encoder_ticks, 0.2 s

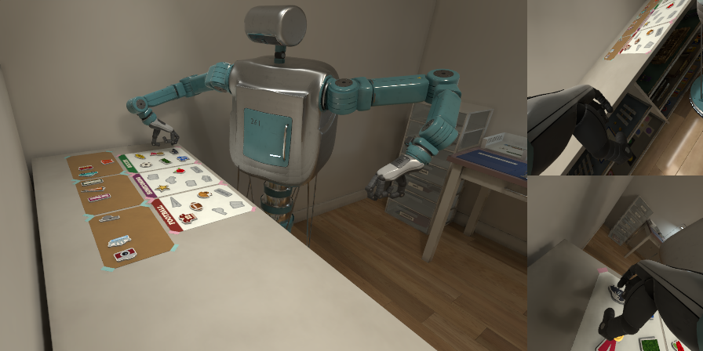R joints -52 60 48 107 91 -111 -147, 146 -518 22, -1 0 -100, -79 61 0, 29, tips 16 16 107, 16 78 107, 6 43 74. L joints 79 125 -87 124 125 -47 -59, 272 459 132, 0 0 -100, -77 64 0, 28, tips 16 -17 107, 16 -76 107, 6 -44 75. Torso joints 261. Base. Camera 1115 546 535, -80 -44 -41, -51 86 7
1461,2730,2599,3262,3085,784,378,29,16,16,107,16,78,107,6,43,74,2946,3473,1057,3458,3471,1508,1380,28,16,-17,107,16,-76,107,6,-44,75,261,0,0,2048

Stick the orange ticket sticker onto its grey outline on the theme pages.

1536,2772,2581,3131,3173,807,501,29,16,16,107,16,77,107,6,44,74,2946,3473,1057,3458,3471,1508,1380,28,17,-17,106,16,-77,107,6,-44,75,261,0,0,2048
